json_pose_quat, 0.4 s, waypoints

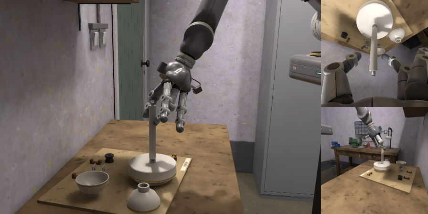R 655 0 217, 52 9 -85, -16 99 1, 57, tips 0 -50 176, 30 119 162, 0 31 178, -30 123 158. Camera 856 937 482, -22 -94 -24, -97 23 1
{"arm": {"position": [0.655, 0.000, 0.217], "rotation": [0.273, -0.077, 0.958, 0.026], "gripper": 0.057, "thumb": [0.000, -0.050, 0.176], "index": [0.030, 0.119, 0.162], "middle": [0.000, 0.031, 0.178], "ring": [-0.030, 0.123, 0.158]}}

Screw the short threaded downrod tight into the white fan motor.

{"arm": {"position": [0.657, -0.002, 0.227], "rotation": [0.165, -0.234, 0.957, 0.051], "gripper": 0.039, "thumb": [0.000, -0.036, 0.176], "index": [0.030, 0.124, 0.158], "middle": [0.000, 0.027, 0.177], "ring": [-0.030, 0.125, 0.157]}}
